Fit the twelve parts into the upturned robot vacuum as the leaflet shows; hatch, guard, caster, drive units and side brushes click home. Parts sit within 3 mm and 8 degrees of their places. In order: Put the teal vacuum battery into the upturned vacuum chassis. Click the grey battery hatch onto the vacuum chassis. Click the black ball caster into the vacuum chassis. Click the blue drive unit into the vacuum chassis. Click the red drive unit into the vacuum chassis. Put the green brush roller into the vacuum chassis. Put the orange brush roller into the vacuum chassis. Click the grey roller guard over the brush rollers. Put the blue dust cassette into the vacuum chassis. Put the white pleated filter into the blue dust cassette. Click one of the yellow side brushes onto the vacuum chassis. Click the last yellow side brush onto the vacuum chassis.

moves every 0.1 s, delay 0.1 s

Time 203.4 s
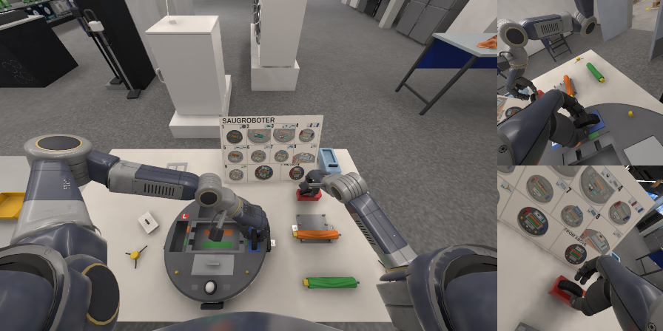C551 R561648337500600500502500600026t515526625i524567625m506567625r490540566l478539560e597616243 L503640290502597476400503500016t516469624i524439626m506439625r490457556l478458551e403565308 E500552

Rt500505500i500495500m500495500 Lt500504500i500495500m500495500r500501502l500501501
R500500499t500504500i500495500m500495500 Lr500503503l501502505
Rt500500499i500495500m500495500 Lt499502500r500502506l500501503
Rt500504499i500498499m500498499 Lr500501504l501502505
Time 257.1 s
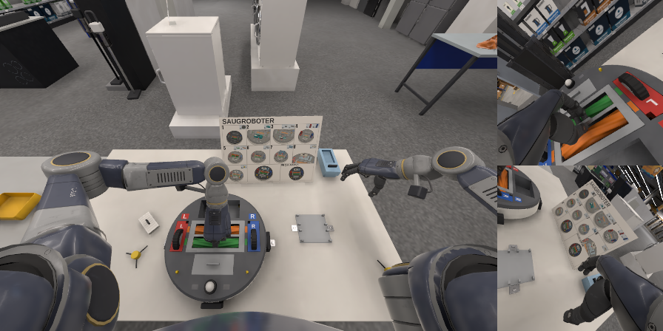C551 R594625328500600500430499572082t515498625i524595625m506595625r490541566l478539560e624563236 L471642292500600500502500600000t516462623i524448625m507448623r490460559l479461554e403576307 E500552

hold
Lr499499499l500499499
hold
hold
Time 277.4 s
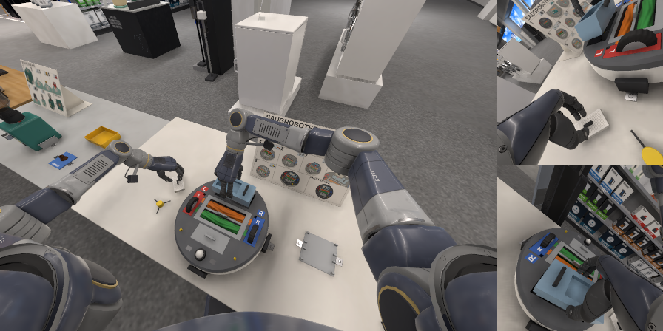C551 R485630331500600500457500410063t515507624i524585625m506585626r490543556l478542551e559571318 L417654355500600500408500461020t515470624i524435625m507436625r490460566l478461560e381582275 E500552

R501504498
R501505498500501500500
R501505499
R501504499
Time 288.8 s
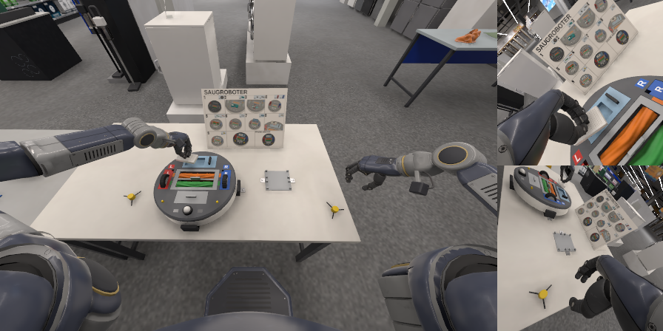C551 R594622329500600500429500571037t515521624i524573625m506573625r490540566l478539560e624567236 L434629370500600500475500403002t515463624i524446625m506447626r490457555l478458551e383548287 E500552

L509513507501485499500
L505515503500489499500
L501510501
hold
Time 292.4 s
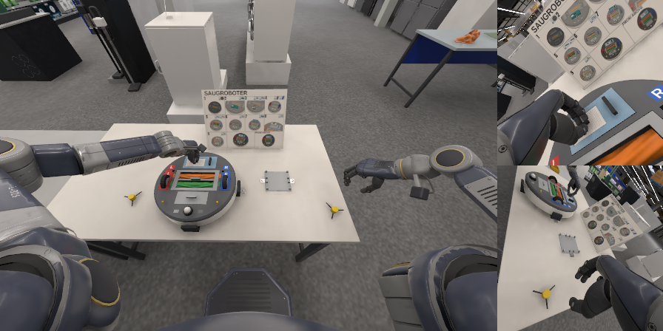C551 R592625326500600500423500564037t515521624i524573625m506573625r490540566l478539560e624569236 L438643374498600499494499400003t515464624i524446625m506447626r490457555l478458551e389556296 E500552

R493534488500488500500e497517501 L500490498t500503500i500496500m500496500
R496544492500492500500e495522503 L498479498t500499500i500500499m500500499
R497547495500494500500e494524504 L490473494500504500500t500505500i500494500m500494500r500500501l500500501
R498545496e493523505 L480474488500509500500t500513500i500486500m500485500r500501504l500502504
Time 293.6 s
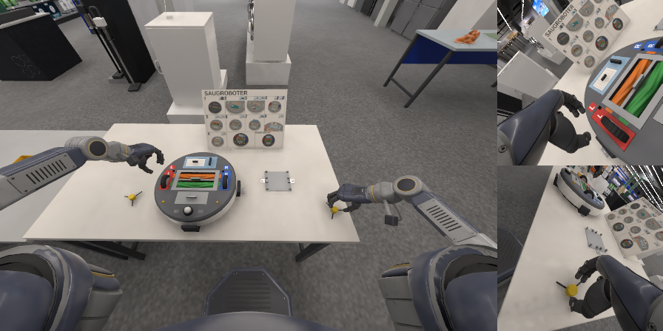C551 R589656321500600500412500548037t515521624i524573625m506573625r490540566l478539560e620585238 L402631355499600500461500408037t515479624i524427625m506427625r490460564l478460558e372555262 E500552

L455509475500511500500r500500502e499525475
L456511476500511500500e501524481
L459517477500511500500e502524489
R500499499 L462524480500511500500e503521498
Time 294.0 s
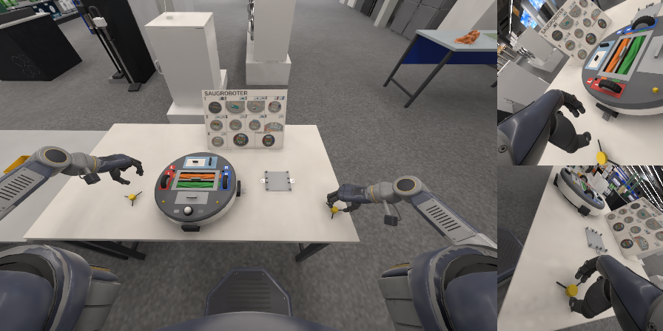C551 R589656321500600500412500548037t515521624i524573625m506573625r490540566l478539560e620586238 L384635346500600501449500414037t515479624i524427625m506427625r490460566l478460559e371567249 E500552

L470534484499510500500
L479540488499508500500
L489535493500505501500
L496525497500503501500
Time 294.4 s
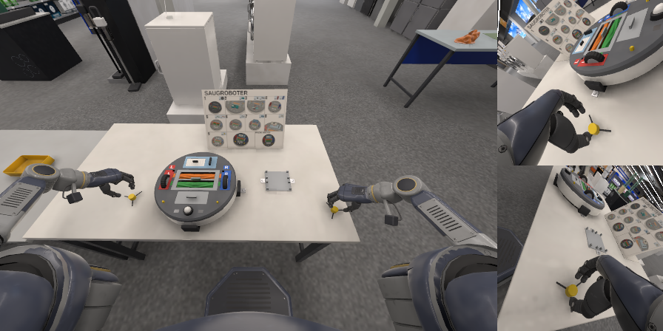C551 R589656321500600500412500548037t515521624i524573625m506573625r490540566l478539560e620585238 L371649339501600500437501423037t515479624i524427625m506427625r490460566l478460559e373578250 E500552

L499513499
L500503499
hold
hold
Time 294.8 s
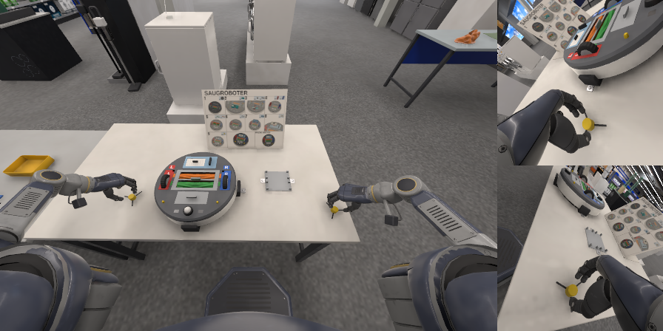C551 R589656321500600500412500548037t515521624i524573625m506573625r490540566l478539560e620585238 L370656338500600500435500424037t515479624i524427625m506427625r490460566l478460559e375582252 E500552

hold
hold
hold
R501500500
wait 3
R499506500501500500500
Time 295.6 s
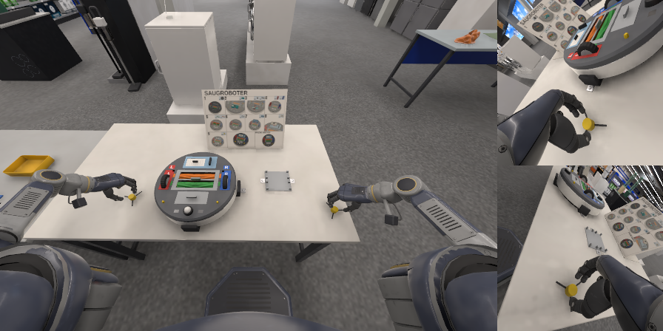C551 R589656321500600500412500548037t515521624i524573625m506573625r490540566l478539560e620585238 L370656338500600500435500424037t515479624i524427625m506427625r490460566l478460559e375582252 E500552

R499512501t500504500i500496500m500496500
R499514501t500505500i500495500m500495500
R500512500i500495500m500495500
R500507499t500504500i500495500m500495500
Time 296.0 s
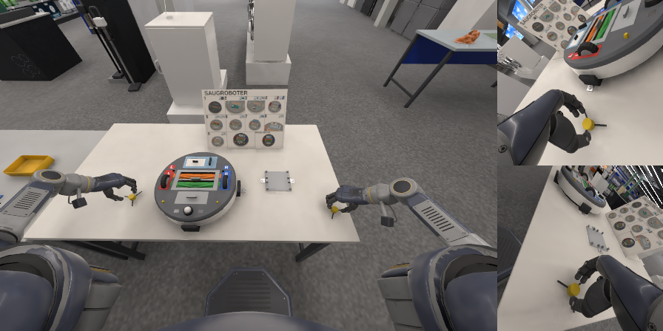C551 R589660322500600500412500548031t515524624i524570625m506570625r490540566l478539560e619588239 L370656338500600500435500424037t515479624i524427625m506427625r490460566l478460559e375582252 E500552

Rt500504500i500495500m500495500
Ri500495500m500495500
Rt500504500i500495500m500495500
Rt500501500i500499500m500499500
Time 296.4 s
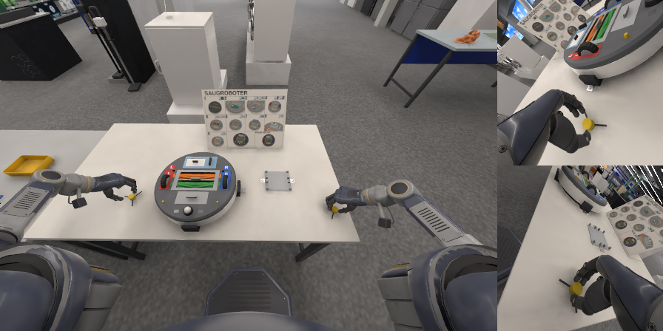C551 R589662322500600500412500548022t515527624i524564626m506565626r490540566l478539560e618589239 L370656338500600500435500424037t515479624i524427625m506427625r490460566l478460559e375582252 E500552

Rt501510497i499496498m500496498r500500499l501500499
Rt502520494i498492497m499492496r500500497l501500497
Rt503526491i498488496m499488495
Rt502524491m499488495r500500497
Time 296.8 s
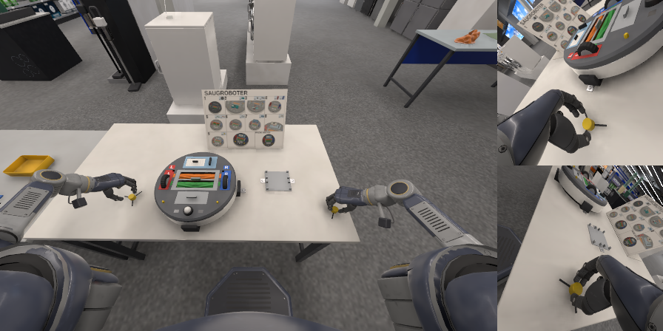C551 R589662322500600500412500548019t515529624i524563625m506563625r490540565l479539559e618589239 L370656338500600500435500424037t515479624i524427625m506427625r490460566l478460559e375582252 E500552

Rt501521493m500489495r500500497l501500497
R500498500t501516495i499491497m500491496
R500488499r500500497
R499475499r500501497l500500498e506485499
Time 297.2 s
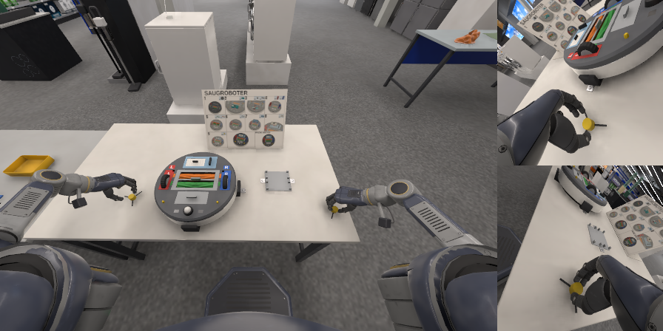C551 R589662322500600500412500548018t516530624i524563625m506563625r490540561l479539555e618589239 L370656338500600500435500424037t515479624i524427625m506427625r490460566l478460559e375582252 E500552

R493463499l500500498e508479498
R484457499e508478499
R472459498t500517495i498492498r500501498l500501498e507480502
R462466498r500501498e506483507
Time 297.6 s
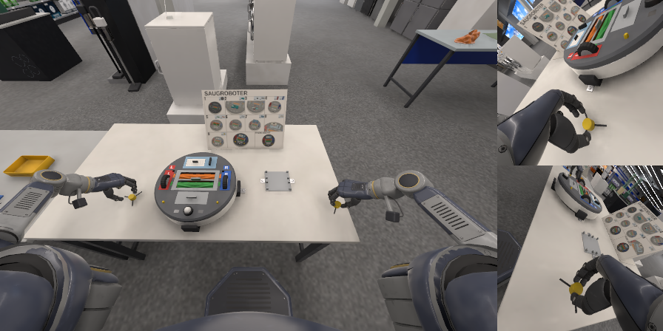C551 R585647322500600501412500548018t516530624i524562625m506563625r490540559l479539553e621581238 L370656338500600500435500424037t515479624i524427625m506427625r490460566l478460559e375582252 E500552

R455474498m500491497e505486512
R452481499r500501499l500501499e503490519
R450487499e502493524
R449490498r499501499l500501500e501494528
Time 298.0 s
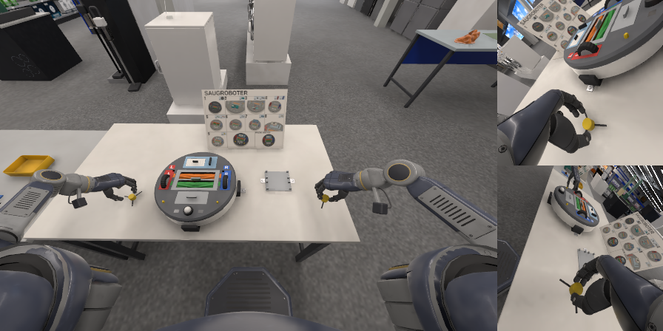C551 R567635322501600500412500548018t515530624i524562625m506563625r490541557l478540551e624574243 L370656338500600500435500424037t515479624i524427625m506427625r490460566l478460559e375582252 E500552

R448492498r499501499l500501500e498495535
R448493498e495497540
R448494498e491499544
R448495498e486502547
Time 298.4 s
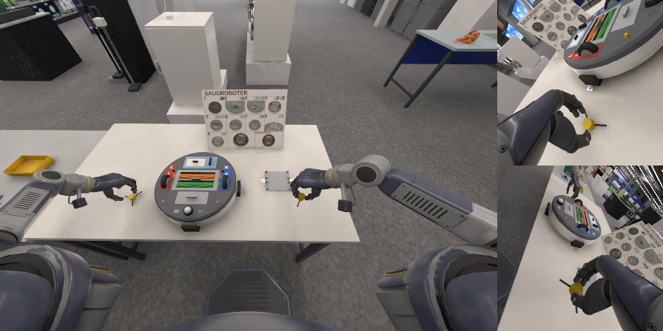C551 R543631322501600500412500548018t515530624i524562625m506563625r490543556l478542551e623572258 L370656338500600500435500424037t515479624i524427625m506427625r490460566l478460559e375582252 E500552

R448495498e481504549
R448496498
R448497498
R448498499
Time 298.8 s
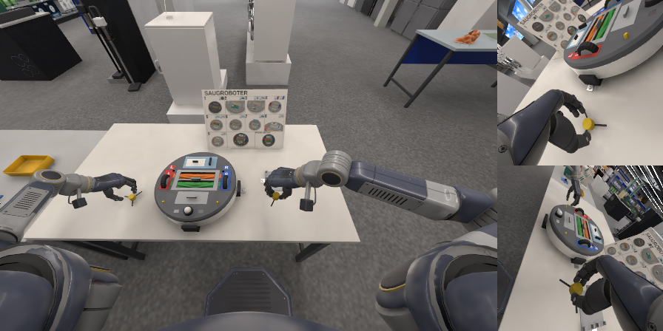C551 R523630322501600500412500548018t515530624i524562625m506563625r490543556l478542551e615574280 L370656338500600500435500424037t515479624i524427625m506427625r490460566l478460559e375582252 E500552

R449499498e460511543
R449499498t502518494i499491497m499490496e457508540
R449500498t502521493i499490496m499489495e453507536
R448502498t502517495i499492497m500491496e451508531
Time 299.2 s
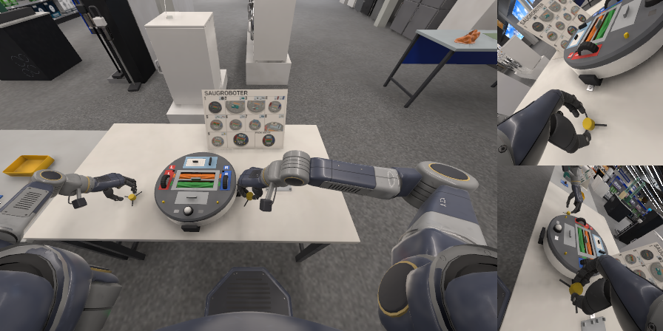C551 R500629322500600500412500548018t515530624i524562625m506563625r490543556l478542551e598578300 L370656338500600500435500424037t515479624i524427625m506427625r490460566l478460559e375582252 E500552

R450506498t502519494i498491497m500490496e450508525
R454510498t502522492i498490497m500489495e453509518
R467513498t502524491i498489496m499487494e466509510
R481514498
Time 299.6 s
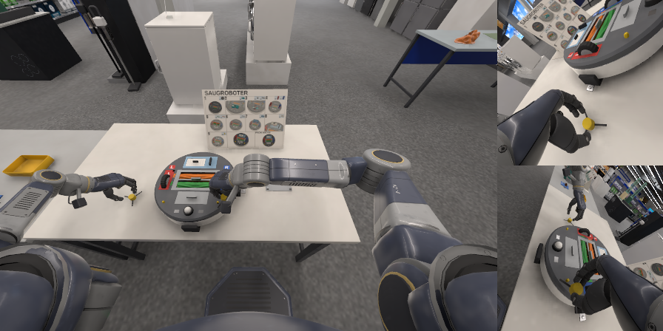C551 R474632321501600500412501548018t515530624i524562625m506563625r490543556l478542551e576581311 L370656338500600500435500424037t515479624i524427625m506427625r490460566l478460559e375582252 E500552

R493509499t501521493i498490497m499489495
Rt501516495i498492498m500491496
hold
hold
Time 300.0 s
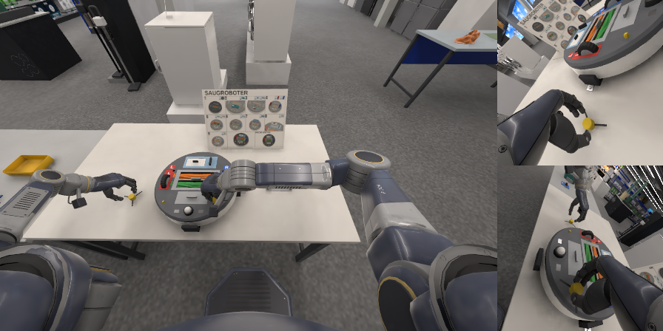C551 R469636321500600500412500548018t515530624i524562625m506563625r490543556l478542551e571584312 L370656338500600500435500424037t515479624i524427625m506427625r490460566l478460559e375582251 E500552

R501500499
R502502500
R502503501500501500500
R502504501
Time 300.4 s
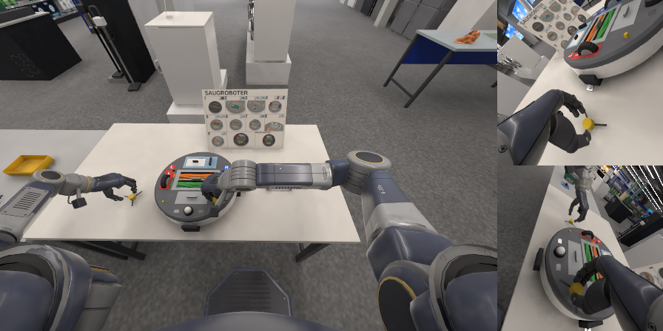C551 R469636321500600500412500548018t515530624i523562625m506563625r490543556l478542551e571584312 L370656338500600500435500424037t515479624i524427625m506427625r490460566l478460559e375582252 E500552

R502505500
R502505500
R501505499
R501505499
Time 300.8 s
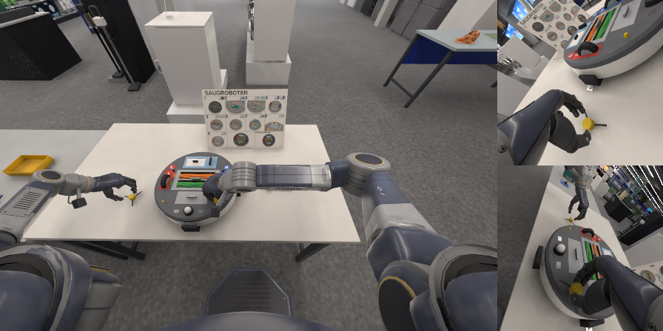C551 R470638322500600500413500549018t515530624i523562625m506563625r490543556l478542551e572585312 L370656338500600500435500424037t515479624i524427625m506427625r490460566l478460559e375582251 E500552

R501504499
R501504499
R501505499
R501505499
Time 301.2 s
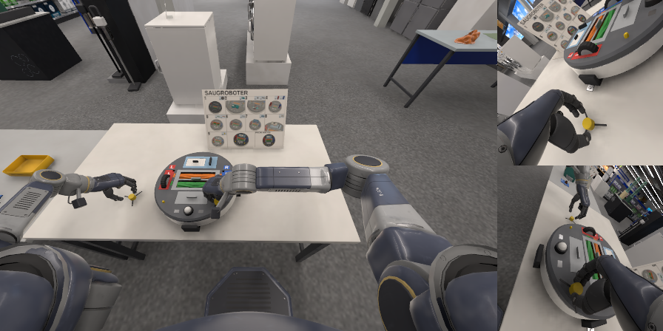C551 R470641322500600500413500549018t515530624i523562625m506563625r490543556l478542551e572587311 L370656338500600500435500424037t515479624i524427625m506427625r490460566l478460559e375582252 E500552

R501507499500501500500t500518494
R501509499t501521493i499490496m500490496
R502510499t501524492m499489496
R502512500t502525491i499490496
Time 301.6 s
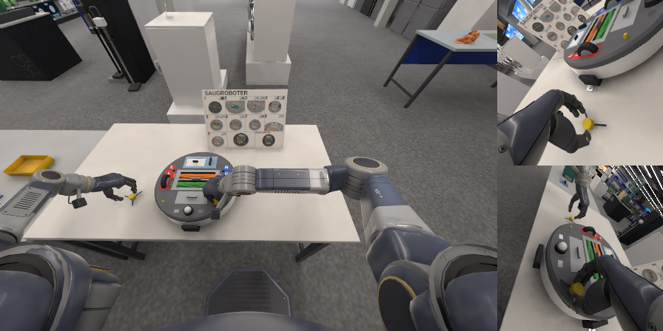C551 R469641323499600501413499550018t515529624i523561625m506562624r490543556l478542551e571588311 L370656338500600500435500424037t515479624i524427625m506427625r490460566l478460559e375582252 E500552

R502513500i498490497
R502515500
R502517500
R501500501500500500500
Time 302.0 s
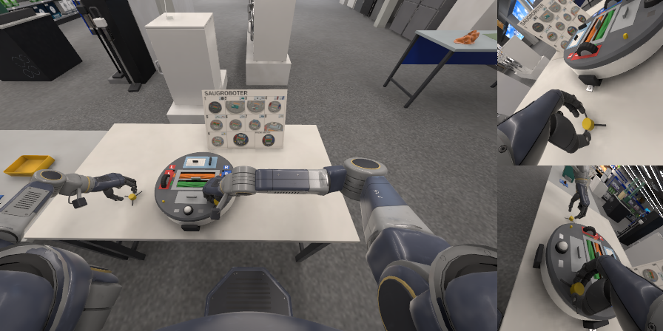C551 R469642323499600501413499549017t515529623i524560624m505562624r490543556l478542551e571588311 L370656339500600500435500424037t515479624i524427625m506427625r490460566l478460559e375582253 E500552

hold
R501502501500500500500
hold
hold
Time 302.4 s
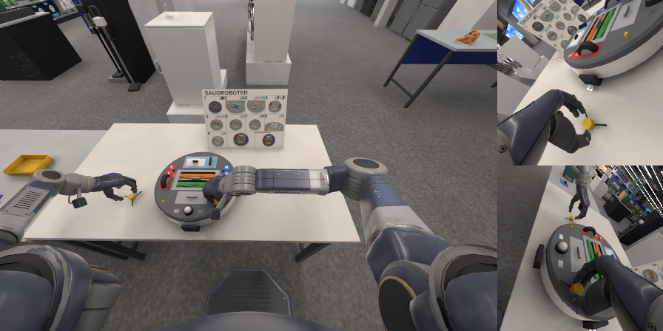C551 R469641322499600501413499549017t515529624i524560625m505562624r490543556l478542551e571588310 L370656338500600500435500424037t515479624i524427625m506427625r490460566l478460559e375582252 E500552

hold
R502501500
R502499500
hold
hold
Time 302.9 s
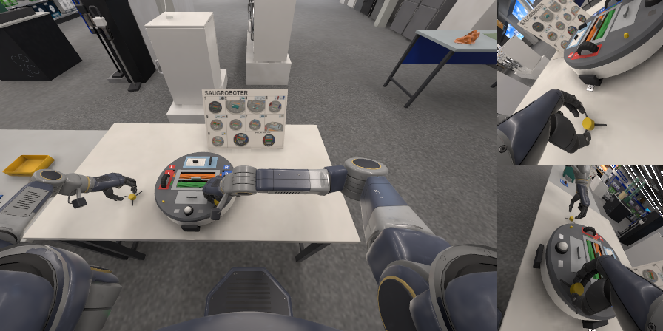C551 R469641322499600501413499549017t515529624i524560625m505562625r490543556l478542551e572588310 L370656338500600500435500424037t515479624i524427625m506427625r490460566l478460559e375582252 E500552

hold
Rt501513497i499495498m500494498 L502505501
Rt500499500i500499500m500499500 L503511503500501500500t500496500i500504500m500504500
Rt500498500i500501500m500501500 L503513502i500505500m500505500
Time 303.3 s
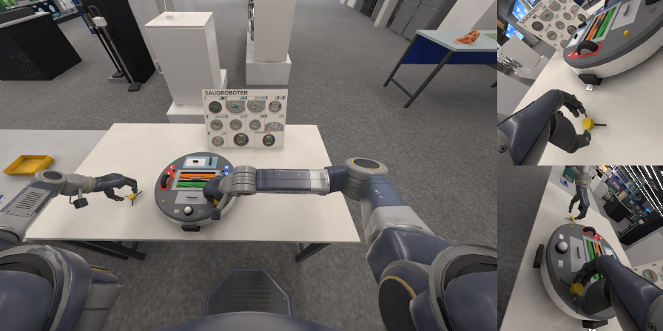C551 R469641322499600501413499549018t515529624i524561625m505563625r490543556l478542551e572588310 L370658339500600500435500424037t515479624i524428625m506427625r490460566l478460559e375582252 E500552

Rt500497500i500503500m500503500 L502511500t500496500i500505500
Rt500497500i500504500m500504500 L501507499t500496500i500505500m500505500
Rt500497500m500504500 Li500505500m500505500
R501499499i500502500 Lt500497500i500505500
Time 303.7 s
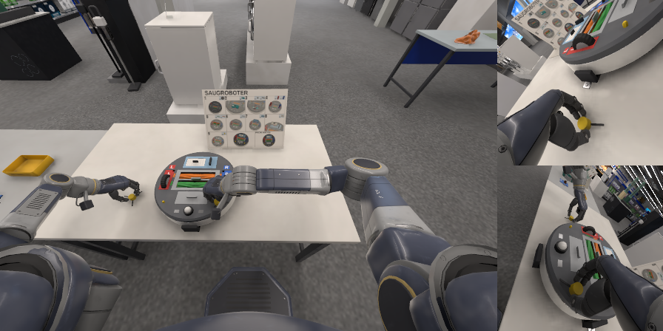C551 R469641322500600501413499549025t516525624i524565625m505566625r490543556l478542551e572588310 L370662339500600500434500425026t515474624i524434625m506433625r490460566l478460559e377585254 E500552

Rt500499500i500503500r500498502l500499501 Lt500496500i500506500m500505500
Rm501501500r501497504l500499503 Lt500501500i499501500m500505500
Ri500503500m501501500r500498506 Lm500505500
Rl501498506 Lt501490497i499506498m500503498r500500499
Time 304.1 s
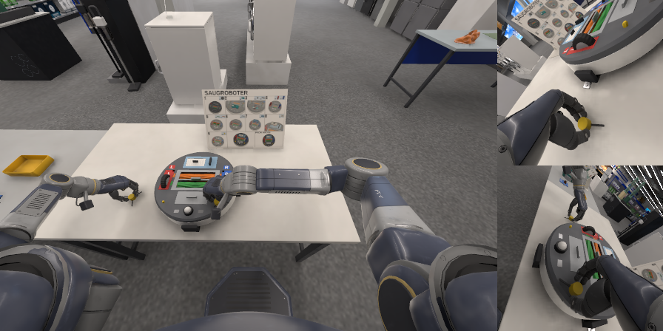C551 R469641322499600501413499549029t516524624i524568625m506568625r490540559l478541553e572588310 L370662339500600500434500425022t515474625i524437626m506438626r490460566l478460559e377585254 E500552

Rm500501500r500500503l501499504 Lt502479494i499510497m500505497r500500497l501500498
Rr500500502l500500503 Lt502482496i499508498m500503498
Rr500500502l500500502 Lt502483495i498509497m500506497r500500497l501499497
Rr500500502 Lt502483495i498511496m500507497r500500497
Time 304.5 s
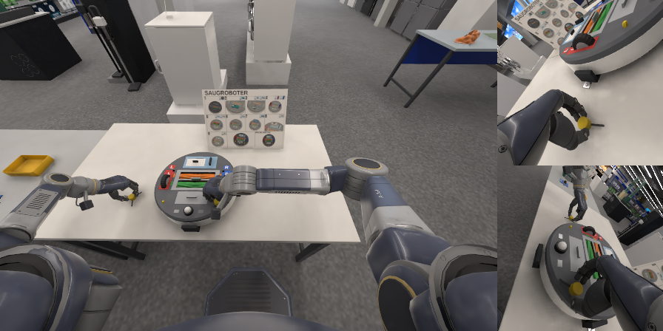C551 R469641322499600501413499549030t516524624i524569625m506569625r490540563l478540557e572588310 L370662339500600500434500425019t514471624i524438626m506438625r490460563l479460558e377585254 E500552

Rr500500502 Ll500500498
Rr500500502l501500501 L502499499r500500497l500500498
R502499498 Lt503483495l500500498
Lr500500497l500499498
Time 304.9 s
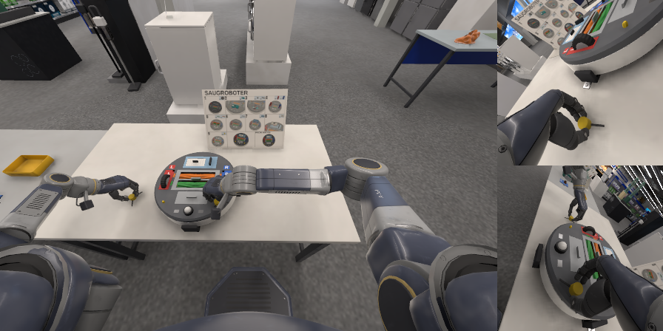C551 R469641322499600501413499549030t516524624i524569625m506569625r490540565l478539559e572588310 L371662339500600500434500425018t514471624i524438625m506438625r490460560l479460555e377585254 E500552

L501498499
Lr500499498l500499498
hold
R501494499 L501492499
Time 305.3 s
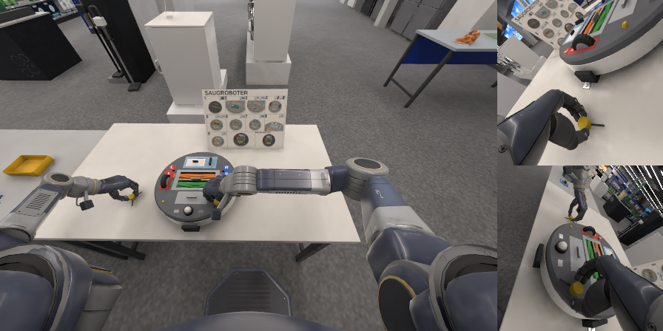C551 R470641322499600501413499549030t516524624i524569625m506569625r490540566l479539559e572588310 L371662339500600500434500425018t514471624i524438625m506438625r491459558l478459553e377585254 E500552

R501484499 L501480499r499499499l500500498
R507475500500501500500 L503466498500503500500e493481496
R518471500500502499500 L507454497500506500500e491473496
R531474501500503499500e527484496 L515450495500510500500t503483495r500498499e492474494
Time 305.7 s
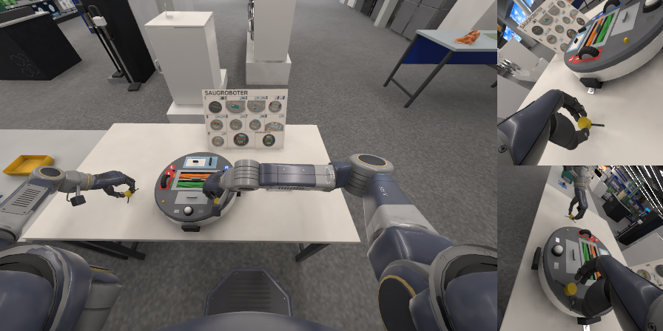C551 R471635322499600501413499550030t516524624i524569625m506569625r490540566l479539559e573585311 L371654339500600500433500426018t515471624i524438625m506438625r490458557l478459551e375581252 E500552

R543481501500503500500e539488488 L525454491500514500500t503482494e494477494
R550487501500503500500e546492479 L534463489500516500500t504479494i497513496m499508497e495482495
R552491502499503500500e547493473 L540474487500518500500t504477492i497514495m499509496e498488496
R552494502499503500500e545493468 L543484486500519500500t504476492i497515495m499510496e499493499
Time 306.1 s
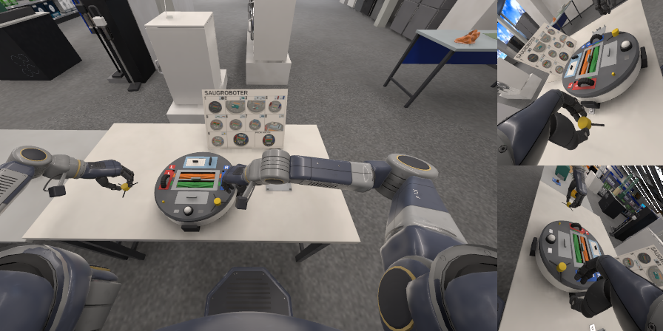C551 R490626323500600501416499554030t516524624i524569625m506569625r490540566l479539559e589580305 L383633335499600500418500443018t515471624i524438626m506439625r490457556l478459550e372570249 E500552

R552496502500503499500e543492464 L543490486500519499500e498497502
R552497502500503499500e541491460 L543493486500519499500t503479493i498514495m500507497e499499505
R552497502500503500500e537491456 L543496486499519500500t503482495i498512496m500506498e500499507
R553497502499503500500 L542500486499518500500t502483495m500505498e500499509
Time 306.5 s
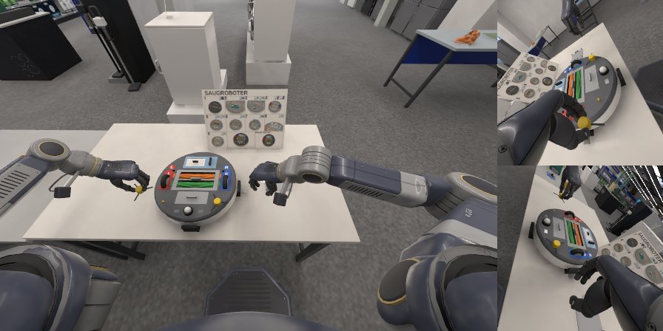C551 R513624324500600501419499558030t516524624i524569625m506569625r490540566l479539559e608577289 L402629329499600500405500470018t515471624i524438626m506439625r490457556l478459550e371568248 E500552

R553498502499503499500 L539506487500518499500e501503512
R552498502500503499500 L530512490500516499500
R552498502500503500500 L518517494500513500500
R552498503500503500500 L508514497500508500500
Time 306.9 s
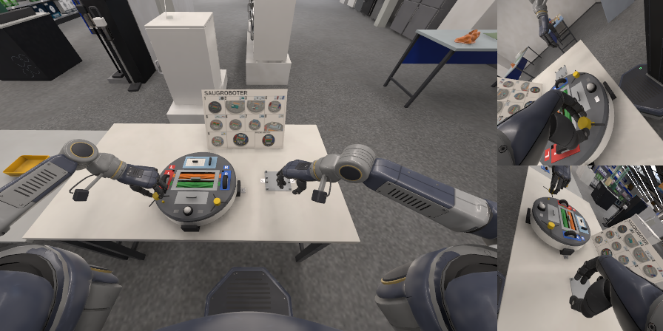C551 R536623325500600501422500562030t516524624i524569625m506569625r490540566l479539559e620573268 L416633324500600500400500495018t515471624i523438626m505439625r490457556l478459550e371569253 E500552

R551499503500503499500e508496461 L503507498
R552500502500503499500e505496464 L500501499
R552500502499503500500
R552499502499503500500
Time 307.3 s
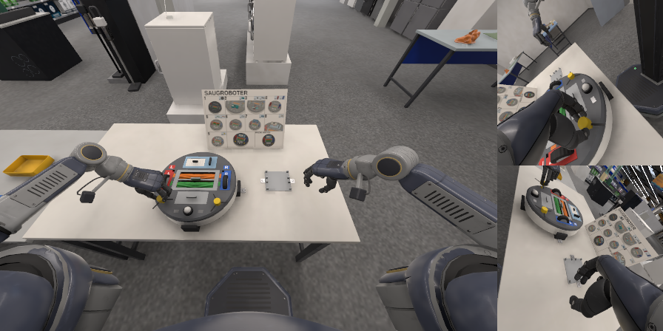C551 R559623326500600500425500566030t516524624i524569625m506569625r490540566l479539559e624572248 L418636324500600500400500500018t515471624i523438626m505439625r490457556l478459550e372572255 E500552

R552499502500503499500e499501478
R551500502500503499500e499500482
R550500502500504500500e499500486
R544500501500503500500
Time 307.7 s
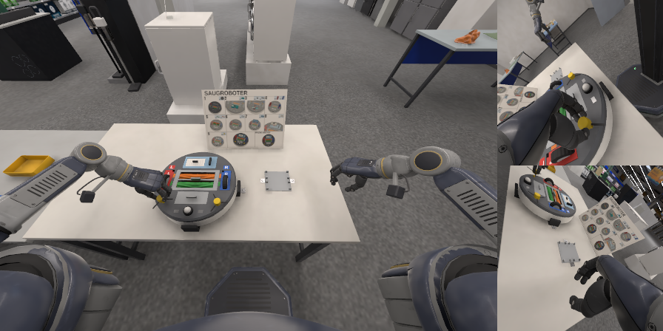C551 R582623327500600500428500569030t516524624i524569625m506569625r490540566l479539559e623573238 L417636324500600500400500500018t515471624i523438626m505439625r490457556l478459550e372572255 E500552

R533499501500502499500
R520499500
R508500500
hold
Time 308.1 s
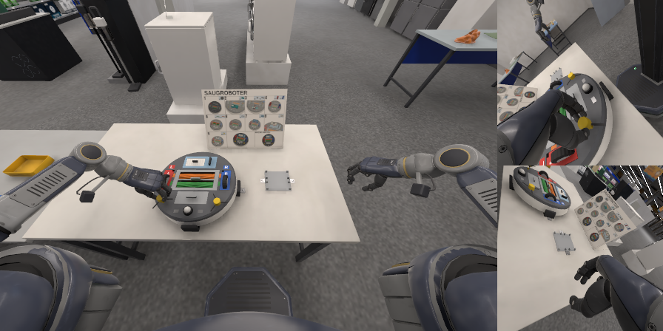C551 R595623328500600500430500571030t516524624i524569625m506569625r490540566l479539559e623574235 L417636324500600500400500500018t515471624i523438626m505439625r490457556l478459550e372572255 E500552

R499499499
hold
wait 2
R499500499 L499500499
hold
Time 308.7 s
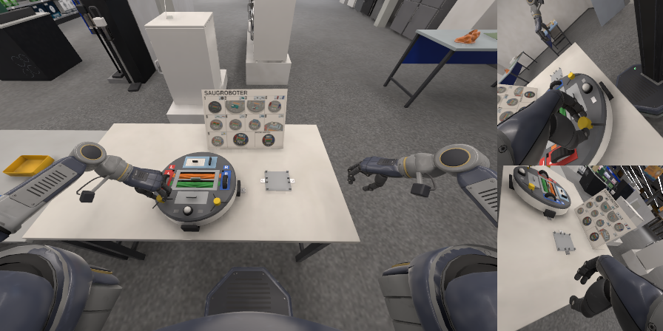C551 R595622328501600500430500571030t516524624i524569625m506569625r490540566l479539559e623574235 L417636324500600500400500500018t515471624i523438626m505439625r490457556l478459550e372572255 E500552

hold
hold
L499501498500501500500
L499503498500503500500t501483495
L499504498
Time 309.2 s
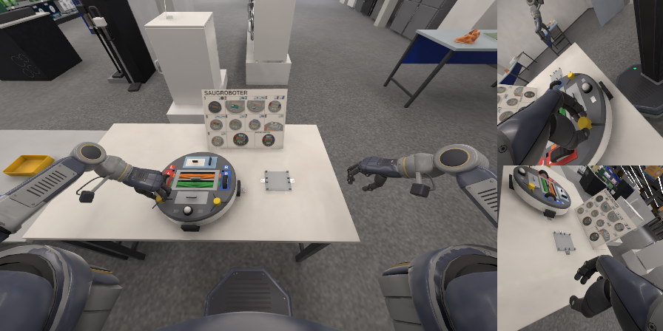C551 R595623328501600500430501571030t516524624i524569625m506569625r490540566l479539559e623574235 L417636324500600500400500500018t515471624i523438626m505439625r490457556l478459550e372572255 E500552

L499505499500501500500
L500505499
L501505499
R500499499 L500505499
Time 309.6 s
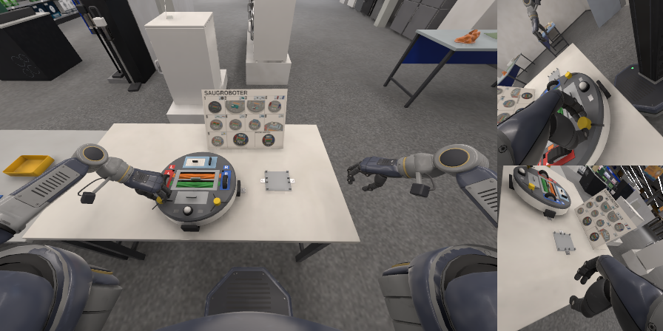C551 R595623328501600500430501571030t516524624i524569625m506569625r490540566l479539559e623574235 L417638324500600500400500503018t514471624i523438626m505439625r490457556l478459550e372573256 E500552

L500505499
L500506499
L499506499
L499505499e500499502
